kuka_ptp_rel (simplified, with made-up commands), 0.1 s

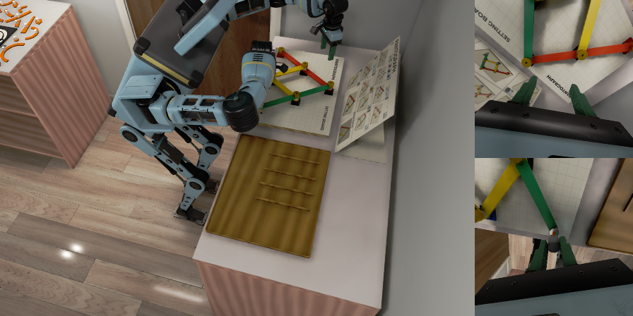R joints 137 11 -92 110 105 -86 73, 378 23 127, -1 0 -100, 42 -91 0, 24. L joints 129 40 -81 79 -86 105 -108, 591 278 172, 0 0 -100, -54 84 0, 65. Torso joints 347. Base. Camera 652 -1076 1239, -20 56 -80, 96 28 -4

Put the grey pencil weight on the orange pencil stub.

R: PTP_REL {A1 -0.09, A2 0.02, A3 -0.06, A4 0.04, A5 -0.11, A6 0.05, A7 0.01}
R: GRIP(18.2)
